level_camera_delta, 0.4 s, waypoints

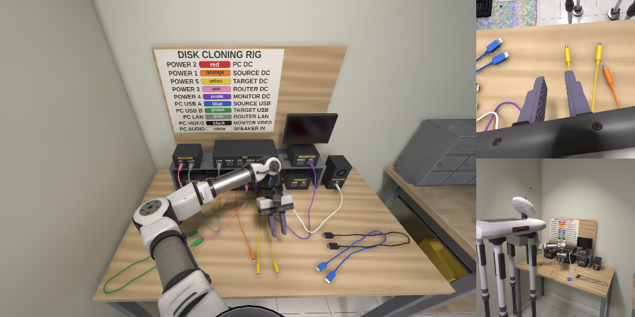R 136 559 319, 15 80 -58, -97 2 -22, 25. Base. Camera 671, 0 61 79, 100 0 0

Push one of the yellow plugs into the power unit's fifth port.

R431543449497546501500
